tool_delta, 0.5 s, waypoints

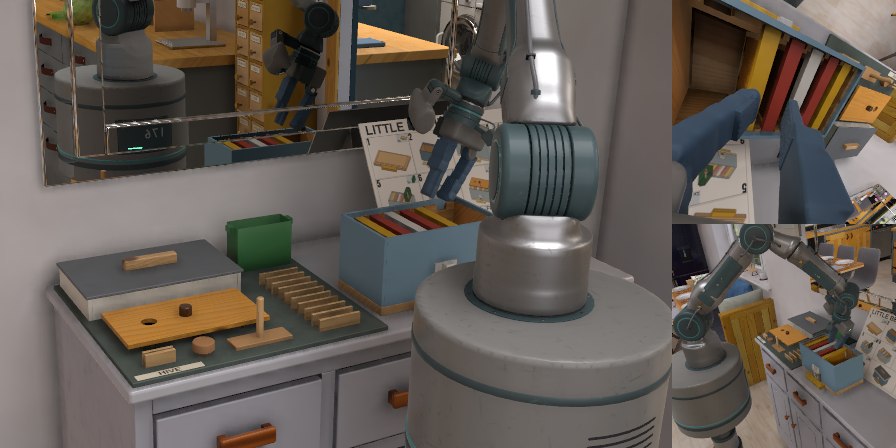R 196 557 1784, -36 90 -24, -75 -43 -50, 27. Base. Camera 748, 1 33 94, 100 -3 0

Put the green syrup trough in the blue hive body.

R429579533518523441500 B500500500
